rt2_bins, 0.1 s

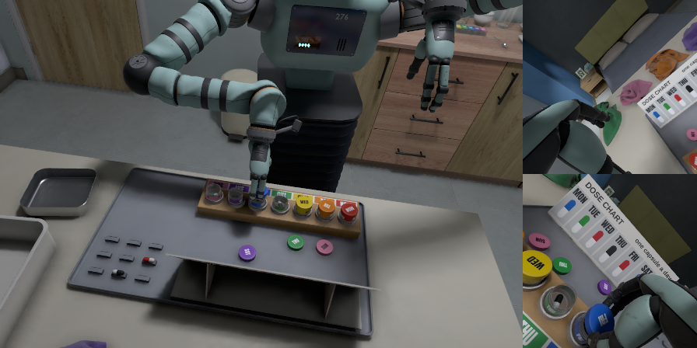R 453 -154 92, 0 0 -100, 99 -15 0, 34, tips 13 15 104, 18 62 105, 3 61 105. L 474 108 390, 0 0 -100, -100 0 0, 81, tips 13 10 103, 18 -89 104, 3 -90 105. Base. Camera 1042 -196 721, -71 5 -70, 0 100 7

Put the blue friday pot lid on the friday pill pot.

0 129 127 126 129 140 128 196 128 128 128 128 128 128 128 128 128 128 128 128 128 128 128 0 128 128 128 128 128 128 128 128 128 128 128 128
